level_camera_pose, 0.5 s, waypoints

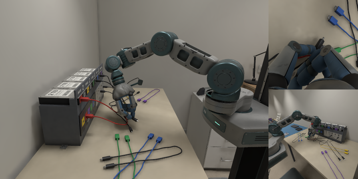R -2 378 712, 38 87 -33, -65 0 -76, 0, tips 0 -4 154, -23 0 95, 0 11 154, 16 0 125. Base. Camera 434, 1 33 95, 100 -3 0
R499594428538587467435500424000t500500500i500500500m500500500r500500500 B500500500

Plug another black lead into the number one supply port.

R500593433524585454412500453000t500510493i499500503m500489494r504500495
